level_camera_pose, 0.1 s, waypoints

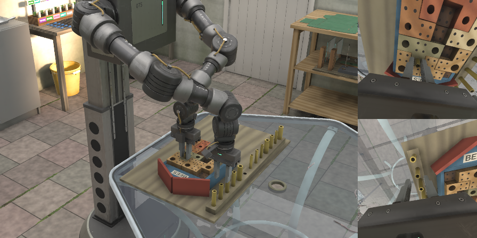R 161 921 1295, 0 100 0, -81 0 59, 34. L 33 946 1476, 0 100 0, 80 -1 -59, 19. Base. Camera 1772, 0 47 88, 100 -1 0
R540730574500600500419500559034 L508736619500600500580499441019 B500500500

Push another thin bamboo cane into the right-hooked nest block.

L508728619501600500580499440030
